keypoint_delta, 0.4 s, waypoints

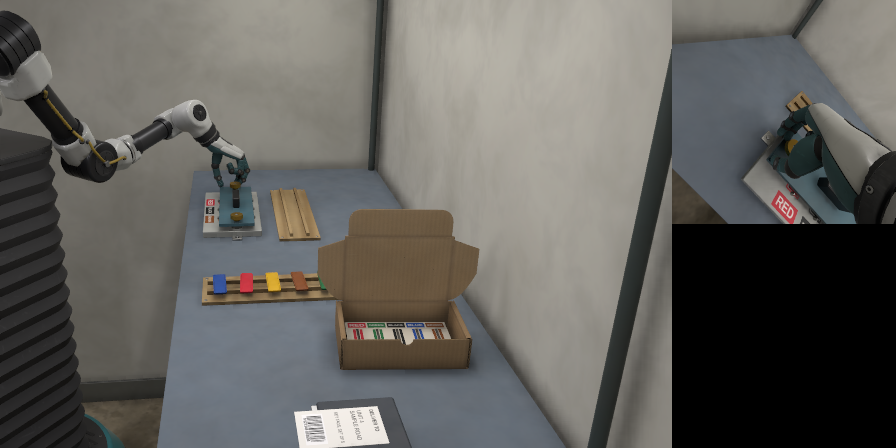R -276 602 1803, 0 100 0, 90 0 44, 32, tips 15 23 125, 23 70 125, 7 70 126, -10 40 66, -21 39 60. Base. Camera 652, 1 37 93, 100 -3 0

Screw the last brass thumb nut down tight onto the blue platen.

R535500467503499501495499498t501501500i500499500m499498499r500500500l500500500 B501500500
